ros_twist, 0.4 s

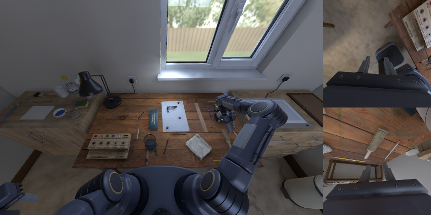R 419 -494 99, -60 -37 -71, 53 -85 -1, 37. L 28 467 284, 0 0 -100, 76 -65 0, 40. Base. Head 0 50. Camera 48 -1 780, 64 0 -77, 0 -100 0

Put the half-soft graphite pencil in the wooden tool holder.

right_twist: {linear: {x: -0.026, y: -0.179, z: -0.064}, angular: {x: 0.00, y: 0.00, z: -0.54}}
right_gripper: {position: 0.037}
left_twist: {linear: {x: 0.000, y: -0.001, z: 0.000}, angular: {x: 0.00, y: 0.00, z: 0.00}}
left_gripper: {position: 0.040}
cmd_vel: {linear: {x: 0.000, y: 0.000}, angular: {z: 0.000}}
head: {pan: 0.00, tilt: 0.00}
